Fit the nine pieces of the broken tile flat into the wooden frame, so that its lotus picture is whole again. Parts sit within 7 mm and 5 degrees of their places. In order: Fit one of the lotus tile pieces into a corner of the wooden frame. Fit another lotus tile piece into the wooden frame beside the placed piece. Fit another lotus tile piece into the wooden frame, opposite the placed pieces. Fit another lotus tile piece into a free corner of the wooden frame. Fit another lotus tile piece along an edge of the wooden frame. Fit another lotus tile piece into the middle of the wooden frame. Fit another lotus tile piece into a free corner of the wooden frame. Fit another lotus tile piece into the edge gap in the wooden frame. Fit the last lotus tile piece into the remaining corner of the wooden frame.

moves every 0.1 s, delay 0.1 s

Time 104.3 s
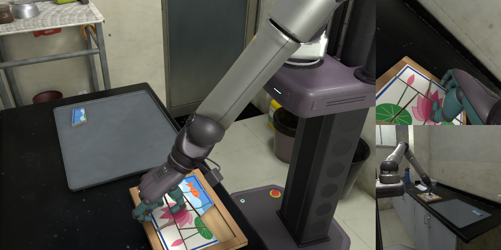C534 R485651383501600504407503463028t515518607i516576608m506545562r490543556l478542551e558526397

Rt500496502m500499504r500500503l501498502
Rm500499506r500499504l500499503
Rm500500506l501498505
R500499501m500500505
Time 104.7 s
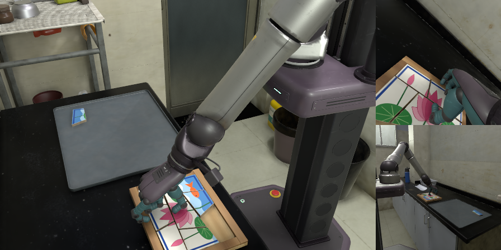C534 R485651383501600504407503463033t515514609i515580610m506544568r490542559l478541554e558526397

R500497501r500500502
R500495501l500500502
R501495501m500500502r500500502l500500502
Rm500500503r500500502
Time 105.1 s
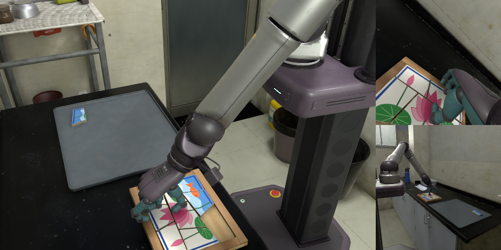C534 R485650383501600504407503463033t515514609i515580610m506544571r490542562l478540557e558525397

Rr500500502l500500502
Rm500500502r500500502
Rr500500502
Rl501499501
R500496501r500499501
R500491501r500499501
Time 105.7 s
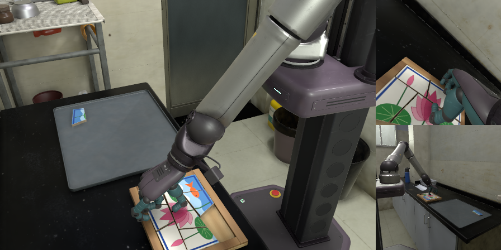C534 R485650383501600504407503463033t515514609i515580610m506544574r490541565l479539560e558524398

R500483502
R501475502
R500469503498500501500r500500501
R498465506497500503500
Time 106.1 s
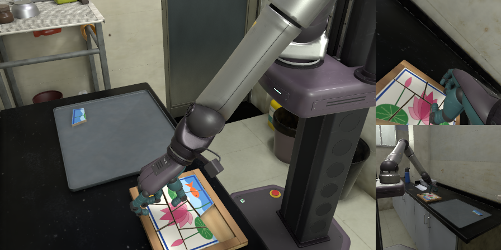C534 R484642383501600503407502463033t515514609i515580610m506544574r490540566l479539560e558518402

R494468513495501506500
R488473521493501508500
R481482532492501510500e515511488
R473489544492501511500e505524481
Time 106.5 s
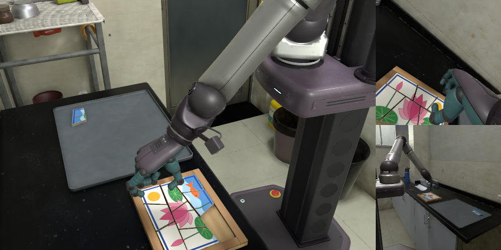C534 R481634388493600497407493464033t515514609i515580610m506544574r490541566l479539560e563515403

R466495554493501513500e492534478
R460498563494501513500e477539480
R456499568496502513500
R454500571498502512500
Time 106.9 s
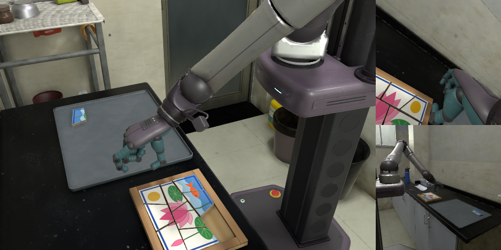C534 R468633407480597490409477466033t515514609i515580610m506544574r490541566l479539560e557526397

R453500572500502509500e443532501
R453500572502502507500e439527510
R452499572503502505500e438523517
R452499571504503504500e439521524
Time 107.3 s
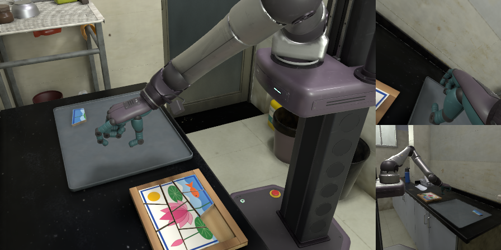C534 R452633430471595492410470467033t515514609i515580610m506544574r490541566l479539560e538536399

R452499572504503503500e440520530
R452500571504503502500e443519534
R452501572504502500500e444518540
R451504571504502496500e446517545
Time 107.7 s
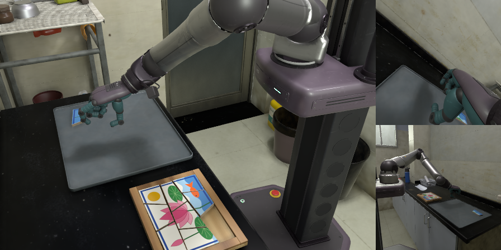C534 R436633454469595497410469469033t515514609i515580610m506544574r490541566l479539560e518542410

R451508570503502493500e447517552
R452514569503502490500e451518555
R456519564502502488500e455523557
R461522556501502486500e462524555
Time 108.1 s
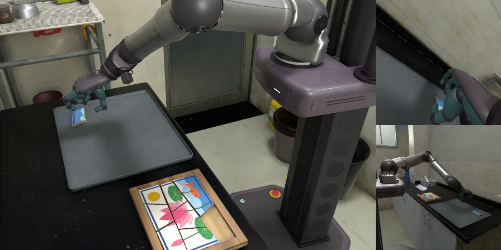C534 R420638476478598501407480470033t515514609i515580610m506544574r490541566l479539560e501548427

R468524545500501486500e469526550
R475523534499501486500e476526543
R484521523499501488500
R491516514499501491500
